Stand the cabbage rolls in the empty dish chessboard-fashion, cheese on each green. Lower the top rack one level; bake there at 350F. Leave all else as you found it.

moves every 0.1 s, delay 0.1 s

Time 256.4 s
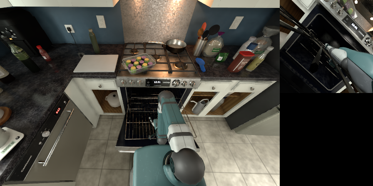C550 R536746356498589545496455589000t562597579i523547556m505545554e540631345 E500550

R500524499
R500523499
R500521500
R502512505
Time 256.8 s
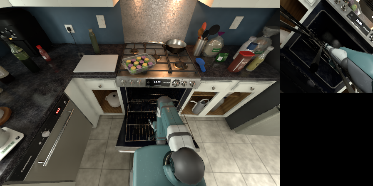C550 R535757356497589545496455589000t562597579i523547556m505545554e540642343 E500550

R505501511
R507496513503502499500
R507496512503502499500
R505496512
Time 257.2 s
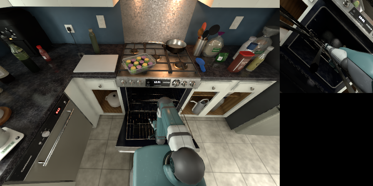C550 R537759362499590545498455589000t562597579i523547556m505545554e541641343 E500550

R503496513
R501496513
R500496514
R499496512
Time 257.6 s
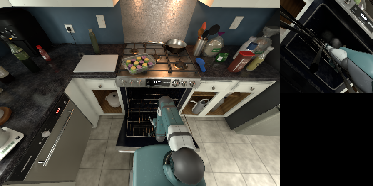C550 R537759367499590544498456590000t562597579i523547556m505545554e541639344 E500550

R499496510503499499500
R499496506
hold
hold
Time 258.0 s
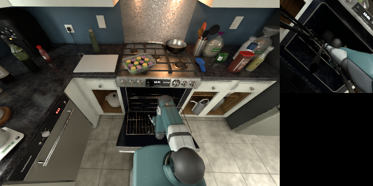C550 R536758371498590544497456590000t562597579i523547556m505545554e541638344 E500550

hold
R502504503
R502510507
R502513510
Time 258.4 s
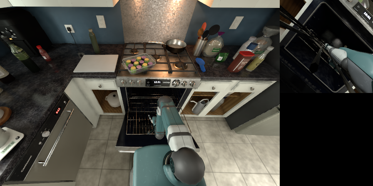C550 R536761372498590544497456590000t562597579i523547556m505545554e541639344 E500550

R502511513
R502506520502500498500
R500502526501500499500
R499498531
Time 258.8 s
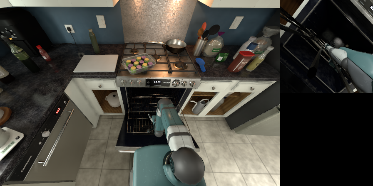C550 R536766379499590544497456590000t563597579i523547556m505545554e541644342 E500550

R498498532
R498497534500500499500
R498497533
R498500531
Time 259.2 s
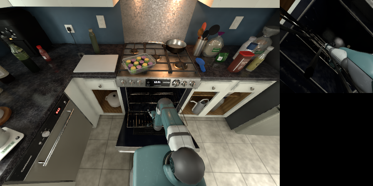C550 R535766395498590545497455589000t563597579i523547556m505545554e541643343 E500550

R499503528
R500506525501500499500
R500508523
R500510521501500500500
